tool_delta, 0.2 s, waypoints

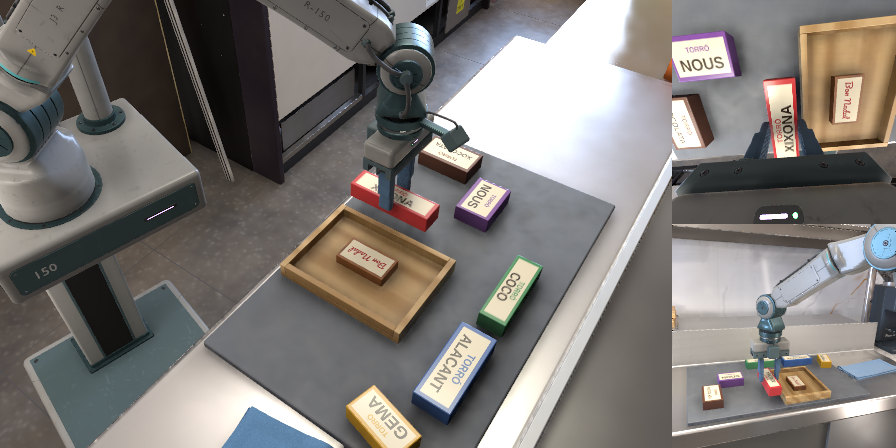R 83 605 647, 0 100 -1, -60 -1 -80, 38. Camera 680, -1 72 69, 100 1 0

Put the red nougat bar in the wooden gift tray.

R541552500499499499490
